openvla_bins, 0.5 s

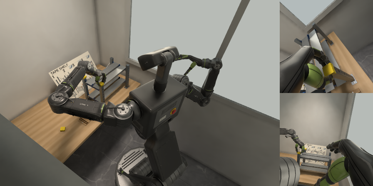R 272 -174 1110, -81 50 32, -53 -85 -1, 96, tips 15 -12 123, 21 106 124, 4 106 125, -13 107 122, -28 104 102. L -283 -72 1212, -7 74 67, -53 54 -65, 25, tips 14 -27 124, 23 -67 125, 7 -67 125, -10 -43 56, -22 -42 51. Base. Camera 1863, 8 -72 -69

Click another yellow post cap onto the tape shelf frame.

128 128 128 128 128 128 255 128 128 128 128 128 128 128 128 128 128 128 128 128 128 128 128 130 128 129 127 127 28 128 130 129 128 128 128 128 128 129 128 128 128 128 128 128 128 128 128
